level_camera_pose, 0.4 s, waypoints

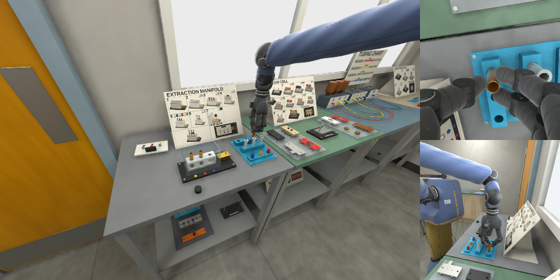R 244 390 680, -1 100 0, 18 0 -98, 8, tips 0 -16 177, 15 15 178, -15 15 178. Base. Head -1 34. Camera 1376, 0 57 82, 100 0 0
R561598420499600500518500402008t500500500i500500500m500500500 B500500500 E500500

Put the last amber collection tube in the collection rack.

R561591420500600500517500402000t500508497i500494498m500494498 B500500501
